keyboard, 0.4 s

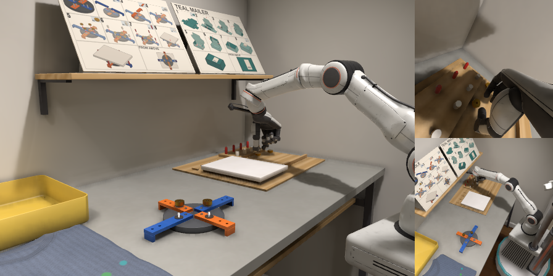R 244 326 1493, 0 100 -2, 57 2 82, 17, tips 24 39 154, 24 94 157, 9 62 105, -14 58 94, -30 56 85. Base. Camera 358, 0 18 98, 100 0 0

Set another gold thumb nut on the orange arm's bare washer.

> f4
